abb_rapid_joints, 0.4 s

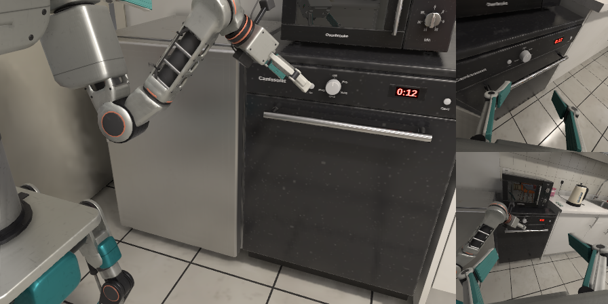R joints 84 33 -53 125 -126 61 -23, 544 52 1064, 31 89 -34, 91 -19 36, 144. L joints 34 -6 8 127 4 -121 -124, 598 465 832, 51 57 -65, 72 -69 -4, 92. Torso joints 173. Camera 795 -430 1096, -34 82 -46, 93 38 0
T_ROB_R: MoveAbsJ [83.6,33.2,-52.9,124.8,-125.7,61.2,-22.6], vmax, fine, tool0;
T_ROB_R: g_MoveTo 143.9;
T_ROB_L: MoveAbsJ [33.6,-5.8,8.5,126.5,4.3,-120.6,-123.5], vmax, fine, tool0;
T_ROB_L: g_MoveTo 91.7;
Set_torso [172.9];

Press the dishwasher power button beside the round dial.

T_ROB_R: g_MoveTo 144.0;
T_ROB_L: MoveAbsJ [33.8,-6.6,7.6,126.9,3.5,-121.4,-123.2], vmax, fine, tool0;
T_ROB_L: g_MoveTo 144.0;
